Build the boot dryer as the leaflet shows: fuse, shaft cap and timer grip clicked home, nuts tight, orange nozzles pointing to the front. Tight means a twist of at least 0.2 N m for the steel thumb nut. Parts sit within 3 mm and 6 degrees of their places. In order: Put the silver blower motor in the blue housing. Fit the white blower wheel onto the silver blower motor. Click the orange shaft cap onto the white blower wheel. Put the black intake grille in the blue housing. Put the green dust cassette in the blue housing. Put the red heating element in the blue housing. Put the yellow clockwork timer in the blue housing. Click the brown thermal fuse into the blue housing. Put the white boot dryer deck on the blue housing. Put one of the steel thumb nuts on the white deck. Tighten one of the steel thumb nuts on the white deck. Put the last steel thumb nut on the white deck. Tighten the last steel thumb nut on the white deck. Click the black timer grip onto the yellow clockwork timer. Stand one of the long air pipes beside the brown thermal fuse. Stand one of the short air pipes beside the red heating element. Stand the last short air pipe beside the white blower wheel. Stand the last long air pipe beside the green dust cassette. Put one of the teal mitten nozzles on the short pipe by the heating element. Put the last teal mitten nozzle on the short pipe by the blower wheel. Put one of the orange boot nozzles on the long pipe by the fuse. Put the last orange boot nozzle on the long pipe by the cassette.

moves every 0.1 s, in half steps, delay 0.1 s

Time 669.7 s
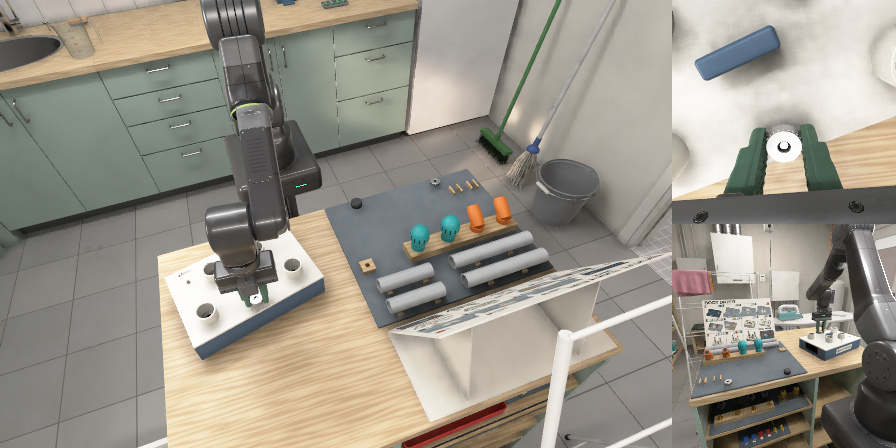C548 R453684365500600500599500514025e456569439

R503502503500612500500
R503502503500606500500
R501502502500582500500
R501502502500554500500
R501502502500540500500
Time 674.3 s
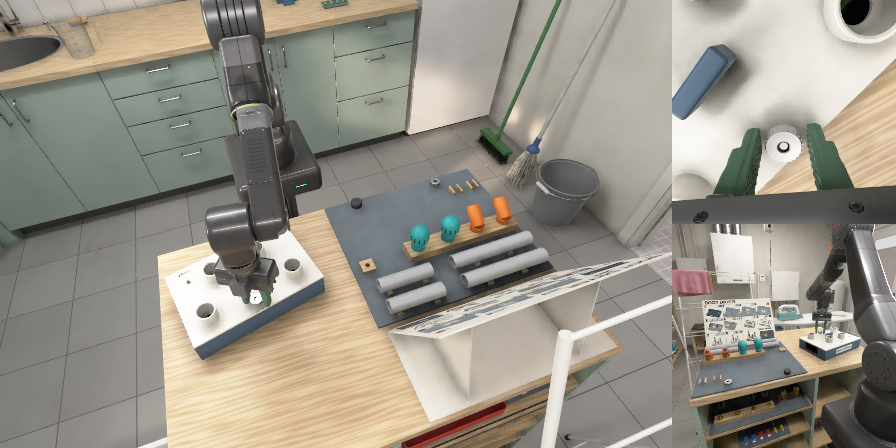C548 R453684365500600500599500490035e456569439

R499500502499388502500
R501498502500388500500
R501498502500390500500
R499498502500390500500
R499498502500388500500
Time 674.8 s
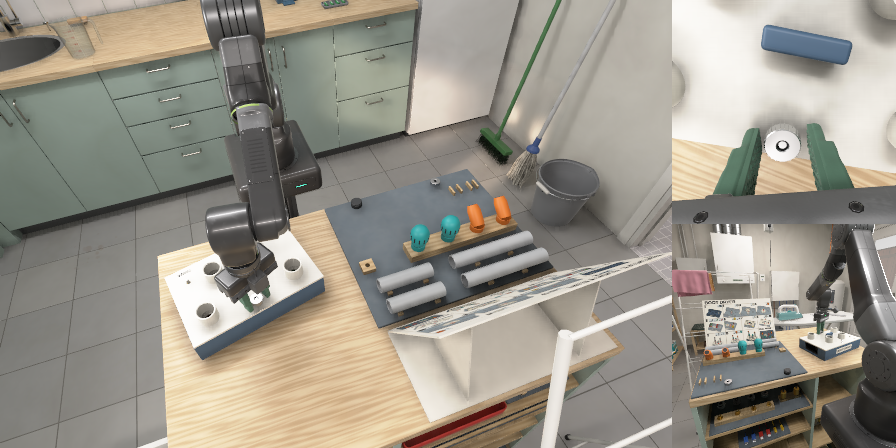C548 R453684365500600500559500580035e456569439

R499498502499388502500
R499498502499388502500
R501500502500388500500
R499500502500388500500
R499498502500388500500
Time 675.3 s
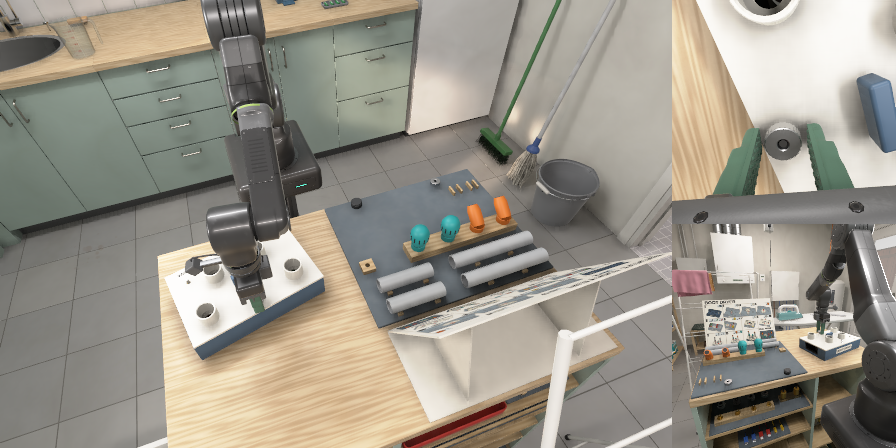C548 R453684365500600500461500592035e456569439

R499498502500388500500
R500498500500388500500
R499498502500396500500
R501498502498434499500
R501498502498476499500
